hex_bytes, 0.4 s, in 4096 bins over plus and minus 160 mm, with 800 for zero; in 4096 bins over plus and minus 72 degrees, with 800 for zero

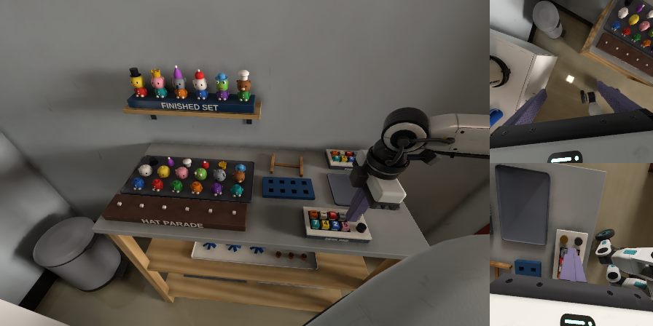R 273 454 301, 1 100 0, -10 0 -100, 0. L -475 205 156, 0 100 0, 88 0 48, 128. Base. Head -29 42. Camera 517, 0 67 74, 100 0 0

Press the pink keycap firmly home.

77A8708A4800800800FFF800800800800800800000800800800800800
